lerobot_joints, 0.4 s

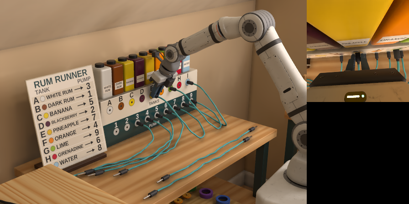R joints 5 30 88 -1 32 2, 744 -60 164, 49 -5 -87, -11 -99 0, 16. Torso joints 389. Base. Camera -349 1429 799, 56 -76 -34, -80 -59 -1
{"j1.pos": 4.9, "j2.pos": 30.4, "j3.pos": 88.5, "j4.pos": -0.9, "j5.pos": 31.7, "j6.pos": 2.0, "grip.pos": 15, "t1.pos": 388.6, "forward.pos": 0.0, "left.pos": 0.0, "turn_left.pos": 0.0}

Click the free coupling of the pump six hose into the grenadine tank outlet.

{"j1.pos": 4.9, "j2.pos": 29.5, "j3.pos": 88.8, "j4.pos": -1.1, "j5.pos": 32.1, "j6.pos": 2.2, "grip.pos": 27, "t1.pos": 388.7, "forward.pos": 0.1, "left.pos": 0.0, "turn_left.pos": 0.0}
